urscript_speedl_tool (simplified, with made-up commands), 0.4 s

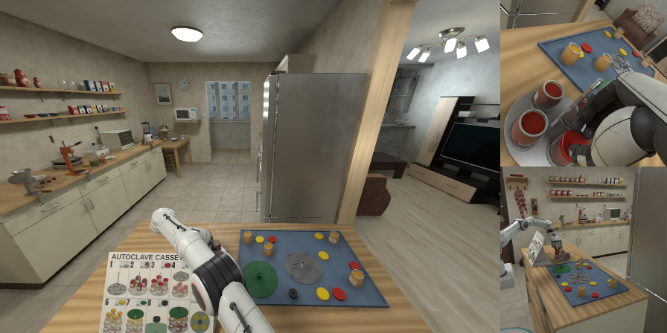R -239 720 617, -1 100 0, 96 0 28, 16, tips 21 47 177, 34 84 178, 9 85 178, -14 57 93, -30 55 84. Base. Camera 819, 0 37 93, 100 0 0

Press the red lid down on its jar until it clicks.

speedl(in_tool([-0.002, 0.000, 0.029, 0.00, 0.00, 0.00]), a=5)
rq_move(255)
set_thumb([0.000, 0.004, 0.000])
set_index([0.000, 0.000, 0.000])
set_middle([0.000, -0.003, 0.000])
set_ring([0.000, 0.000, -0.014])
set_little([-0.001, 0.005, -0.014])
set_base([0.000, 0.000, 0.000])
